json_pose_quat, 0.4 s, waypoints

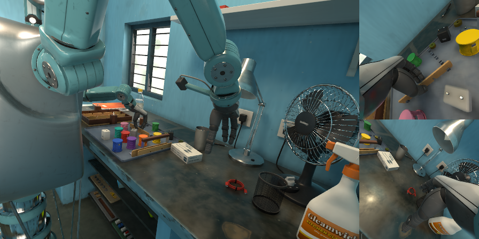R 302 -500 206, 0 0 -100, 100 0 0, 96, tips 15 -12 123, 21 106 124, 4 106 125. L 547 76 37, -1 0 -100, -99 12 1, 17, tips 15 -30 124, 21 -62 125, 4 -63 125. Base. Camera -135 -672 376, 79 56 -25, 60 -79 13
{"right": {"position": [0.302, -0.500, 0.206], "rotation": [0.000, -0.707, -0.707, 0.000], "gripper": 0.096, "thumb": [0.015, -0.012, 0.123], "index": [0.021, 0.106, 0.124], "middle": [0.004, 0.106, 0.125]}, "left": {"position": [0.547, 0.076, 0.037], "rotation": [0.002, 0.665, -0.747, -0.002], "gripper": 0.017, "thumb": [0.015, -0.030, 0.124], "index": [0.021, -0.062, 0.125], "middle": [0.004, -0.063, 0.125]}, "base": [0.000, 0.000, 0.000]}

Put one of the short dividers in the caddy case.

{"right": {"position": [0.302, -0.500, 0.207]}, "left": {"position": [0.547, 0.076, 0.031], "rotation": [-0.001, 0.663, -0.749, -0.001], "gripper": 0.004, "thumb": [0.015, -0.037, 0.124], "index": [0.022, -0.054, 0.125], "middle": [0.004, -0.054, 0.125]}}
